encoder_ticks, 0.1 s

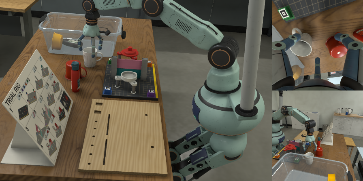R joints 26 51 49 5 72 -73, 579 -289 128, 0 1 -100, 70 71 1, 103, tips 0 -59 147, 51 30 147, -51 29 147. Torso joints 204. Base. Camera 403 1297 862, -5 -85 -52, -100 0 8
2348,2624,2602,2110,2865,1217,103,0,-59,147,51,30,147,-51,29,147,204,0,0,2048

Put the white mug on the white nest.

2347,2622,2605,2110,2864,1217,103,0,-60,147,51,30,147,-52,30,147,204,6,-30,2048
